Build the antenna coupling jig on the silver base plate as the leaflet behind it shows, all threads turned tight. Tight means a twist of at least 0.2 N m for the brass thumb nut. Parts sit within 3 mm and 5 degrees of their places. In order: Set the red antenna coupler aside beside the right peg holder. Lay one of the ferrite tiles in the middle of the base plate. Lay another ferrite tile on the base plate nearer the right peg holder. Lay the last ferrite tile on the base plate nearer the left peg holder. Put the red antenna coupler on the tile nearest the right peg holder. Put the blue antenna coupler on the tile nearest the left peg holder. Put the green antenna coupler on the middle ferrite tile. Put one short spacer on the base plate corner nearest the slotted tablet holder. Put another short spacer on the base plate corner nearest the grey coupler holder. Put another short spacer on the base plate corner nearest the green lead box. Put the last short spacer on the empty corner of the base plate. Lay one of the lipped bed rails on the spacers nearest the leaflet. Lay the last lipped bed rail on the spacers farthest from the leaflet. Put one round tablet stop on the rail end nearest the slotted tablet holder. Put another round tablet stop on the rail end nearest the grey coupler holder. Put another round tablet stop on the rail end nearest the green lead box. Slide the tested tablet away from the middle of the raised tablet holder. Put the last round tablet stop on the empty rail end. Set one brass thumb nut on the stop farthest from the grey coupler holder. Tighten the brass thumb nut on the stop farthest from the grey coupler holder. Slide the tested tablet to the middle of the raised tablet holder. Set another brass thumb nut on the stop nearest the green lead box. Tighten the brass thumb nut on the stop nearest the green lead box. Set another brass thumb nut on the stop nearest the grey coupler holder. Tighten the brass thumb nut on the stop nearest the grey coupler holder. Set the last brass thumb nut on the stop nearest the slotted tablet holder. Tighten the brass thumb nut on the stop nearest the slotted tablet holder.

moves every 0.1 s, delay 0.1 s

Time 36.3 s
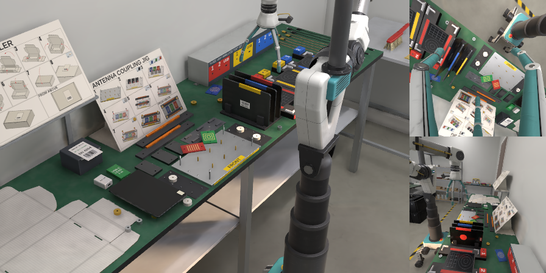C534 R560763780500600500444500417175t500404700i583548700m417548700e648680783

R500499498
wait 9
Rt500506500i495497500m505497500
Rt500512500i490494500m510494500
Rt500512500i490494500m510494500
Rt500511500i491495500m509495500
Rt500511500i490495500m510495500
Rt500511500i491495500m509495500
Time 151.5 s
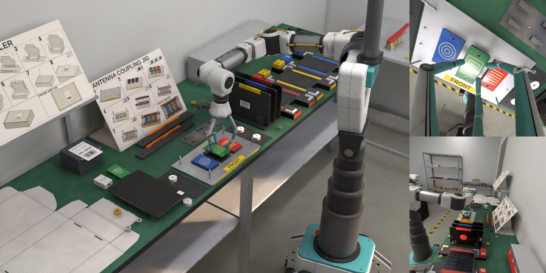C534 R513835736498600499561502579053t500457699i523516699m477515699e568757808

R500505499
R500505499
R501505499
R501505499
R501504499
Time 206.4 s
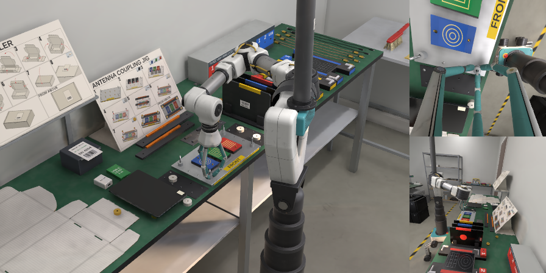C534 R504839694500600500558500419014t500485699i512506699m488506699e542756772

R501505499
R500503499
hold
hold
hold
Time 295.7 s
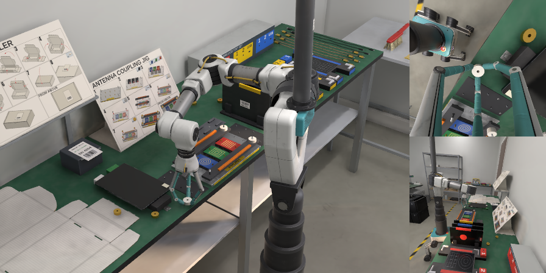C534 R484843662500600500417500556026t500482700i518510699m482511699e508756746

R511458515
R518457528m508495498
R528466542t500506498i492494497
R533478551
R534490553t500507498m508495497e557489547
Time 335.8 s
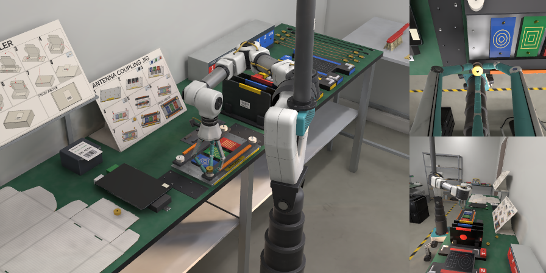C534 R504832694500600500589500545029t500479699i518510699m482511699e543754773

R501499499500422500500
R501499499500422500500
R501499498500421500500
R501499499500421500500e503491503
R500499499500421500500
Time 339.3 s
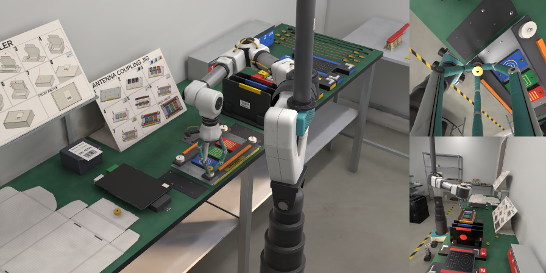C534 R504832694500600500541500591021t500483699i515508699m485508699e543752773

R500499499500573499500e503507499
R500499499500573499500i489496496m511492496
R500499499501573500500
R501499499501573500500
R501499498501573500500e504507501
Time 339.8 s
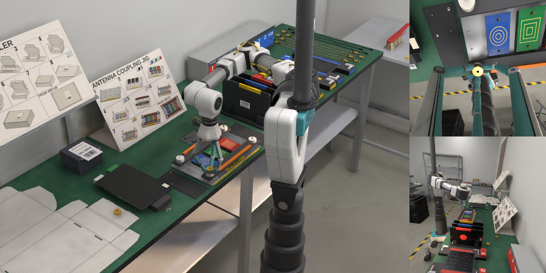C534 R504832694500600500599500513021t500483699i515508699m485508699e544755773

R501498498500574500500
R501498499500574500500
R501499499500573500500i487498497m510490496
R500499499500573500500m509488496e506508501
R500499498500570500500i486500496m508487496
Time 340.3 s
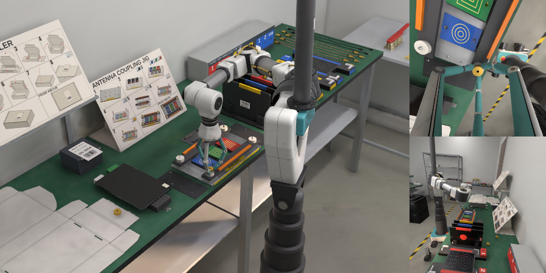C534 R504832694500600500562500421021t500484698i516506699m487511699e545759773

R500499498500557500500i485501496m507485496
R500499499500489500500
hold
Ri488498497m504485496
Ri490495497
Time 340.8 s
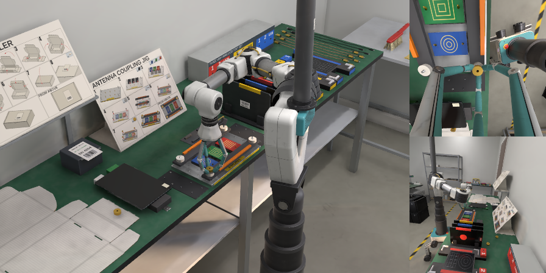C534 R504832694500600499542499409020t500483699i512511699m486509699e545760772

R500499499
Rt500507498i495495498m506491497
Rt500502499i499499499m502498499
Rt500499500i501501500m500501500
Rt500499500i501501500m499501500
Rt500498500i501501500m498500500
Rt500497500i502501500m497500500
Ri502501500
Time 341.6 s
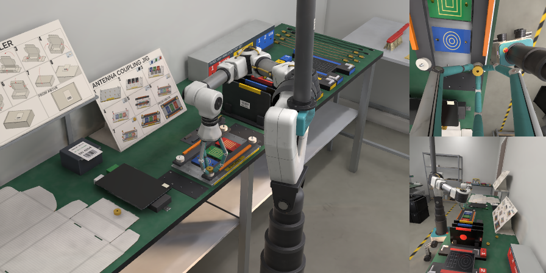C534 R504832694500600499545499410024t500481699i514512699m484510700e545760772

Rt500499500i503501500m497501500
R501499499500495500500t500499500i503500500m498501500
R501499499501478500500t500499501i503499501
R501499499501459501500
R500499498501445501500i502499500e500491502
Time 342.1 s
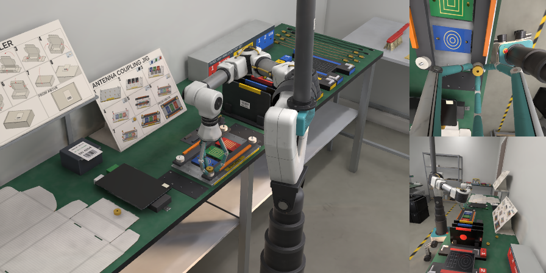C534 R504832694500600499550499414031t500478699i518513699m480511700e545760773

R500499498500443500500t500499500
R500498498500459500500i501499500
R500499499500477500500
hold
R501499499
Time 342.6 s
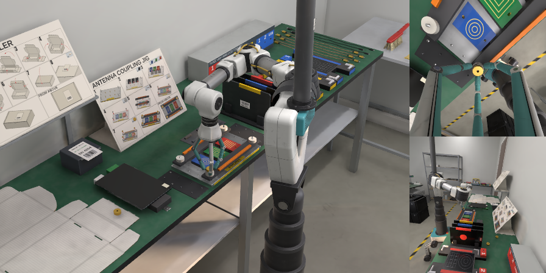C534 R504832694500600500592500460033t500477699i520512700m480511700e544757773

hold
Ri499499500m501500500
Rt500505500i495497500m505497500
hold
Rt500505500i495497500m505497500
Rt500505500i495497500m501500500
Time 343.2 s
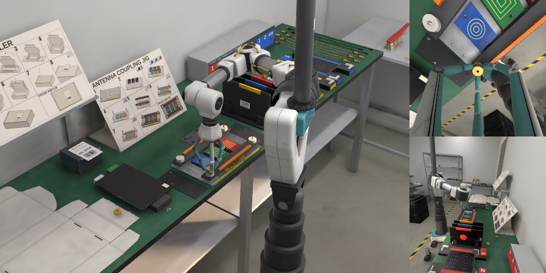C534 R504832694500600500593500462024t500481699i516509700m484509700e544757773

R500499498500503500500t500501500i497499499m503498499
R500499498500508500500t500512496i483490493m517490493
R501499498500512500500t500521491i472484486m529483486
R501499499500515500500t500518493i476486489m524486490
R501499499500515500500i476487489m522484490
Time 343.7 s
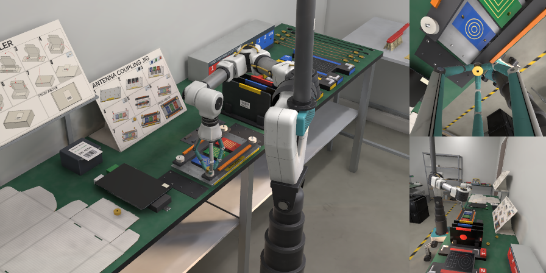C534 R504832694500600500590500456020t500484699i515508699m486509699e544758773

R501498499500516500500t500521492i471485487m525481488
R501498499501516500500t500525490i466484484m529478485
R501498499501516500500t500528488i462482481m532475482
R501498499500516500500t500528488i460483480m531473482
R501498500500515500500m529471482
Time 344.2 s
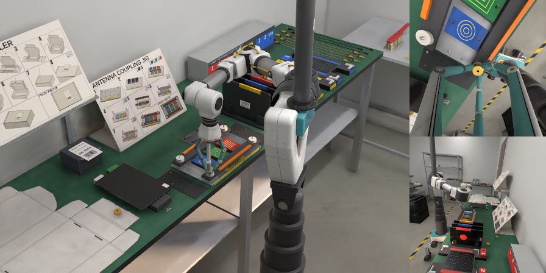C534 R504833694500600500577500436019t500484698i516505699m490512699e544759772

R502498500500516500500i459485480m527470482
R502498500500516500500e505499502
R502498500500516500500i458487480m526469482
R502498500500516500500
R502498500500516499500i458488480m525467482
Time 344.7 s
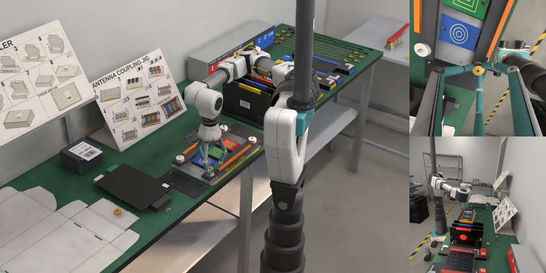C534 R504833694500600500564500423019t500484698i516505699m491512699e545759772

R502498500500516499500
R502498500501517500500t501528489i457488480m525466482
R502498500501517500500t501528489i456489480m524465482
R502498499501514500500
Rt501528489i456490480m523463482
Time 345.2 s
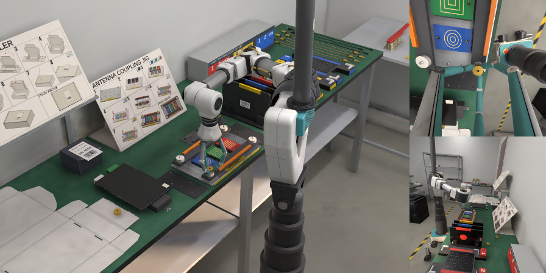C534 R504833694500600500546500411019t500484698i516505699m490512699e545760772

hold
Rt501527489m532480483
Rt500523491i469480483m525506492
Rt500517494i478482488m521509495
R499499496500500500500t500512495i482485490m516511497 B500500500
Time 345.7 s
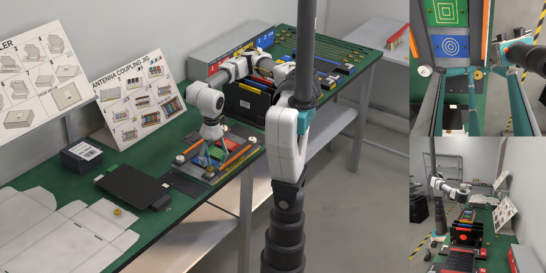C534 R505833696501600501539500408012t500490696i507507698m494484691e545761772

hold
hold
Rt500512496
Rt500509497i485488492m512504498
Rt500504499i494495498m505503500
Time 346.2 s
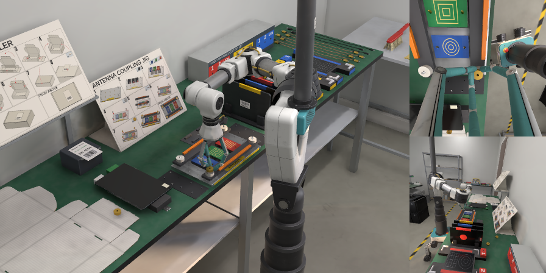C534 R505833696501600501538501408011t500491696i507508698m493484692e545761773

Rt500499500i501500500m500501500
Rt500499500i501501500m499501500
Rt500498499i501501499m499502499
Rt500498499i501501499m499503499
R500499498t500495500i505503500m496507501
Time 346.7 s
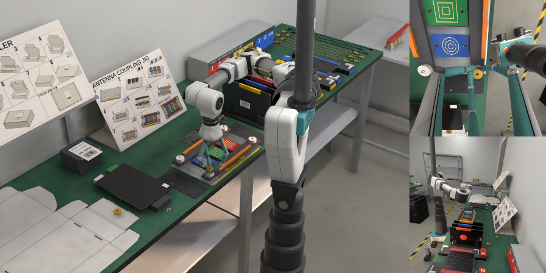C534 R505833696501600501538501408017t500487696i510509698m489484692e545761773

Rt500487502i510504501m487513505
Rt500486503i509503501m488522507
Rt500493502i506502501m486526508
R501499497t500500501m491523506
R500495496i502500501m496517503
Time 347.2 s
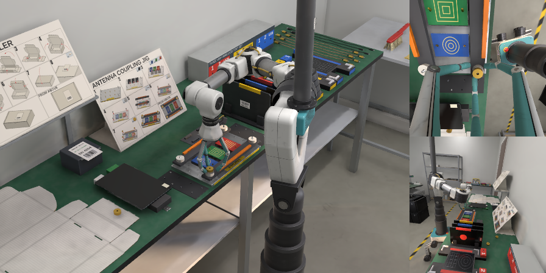C534 R505833695501600501538500408039t500473699i520513699m475509699e546760773

R497490495i501500500m503504500
R497486495499500501500m506497499
R498485496m505494499
R499488498
hold
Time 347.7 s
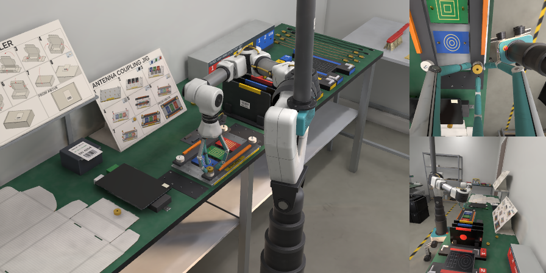C534 R504828694500600500539500408038t500475699i522513699m477513700e544759773

hold
R500499498
R501504498
R501510498501497500500t500501500i499499500m503499499
R501511499501480500500t500502500i497498500m505497499
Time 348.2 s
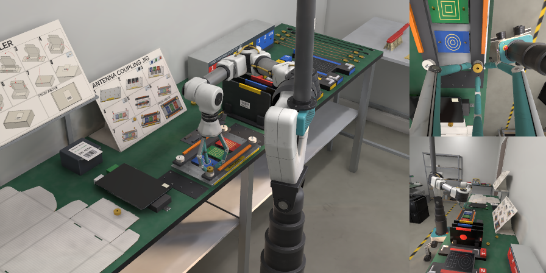C534 R504828694500600500539500408038t500475699i522513699m477513700e544759773

R500509499500460500500t500506499i491495498m509495498
R500505499500443500500t500499500i500499500m499500500
R500504499500437500500t500500501i502501501m498501501e502492502
R500502499500451500500m497502501
hold
